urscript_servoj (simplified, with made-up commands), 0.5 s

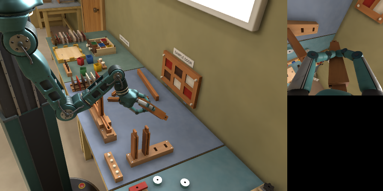R joints -67 11 116 -10 -112 7, 312 418 247, 53 64 -55, 25 51 83, 13, tips 0 -7 147, 8 4 147, -25 14 153. Torso joints 816. Base. Camera 905 -250 939, -57 60 -57, 70 71 4
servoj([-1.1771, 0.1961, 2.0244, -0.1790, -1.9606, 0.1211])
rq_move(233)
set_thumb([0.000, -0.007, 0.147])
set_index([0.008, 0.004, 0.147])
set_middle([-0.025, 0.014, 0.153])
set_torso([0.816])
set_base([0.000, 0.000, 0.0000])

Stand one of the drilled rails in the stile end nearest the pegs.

servoj([-1.2854, 0.1227, 2.1329, 0.0936, -1.9680, 0.9918])
rq_move(255)
set_thumb([0.000, 0.007, 0.137])
set_index([-0.011, -0.007, 0.131])
set_middle([0.014, -0.008, 0.128])
set_base([0.000, 0.000, 0.0003])
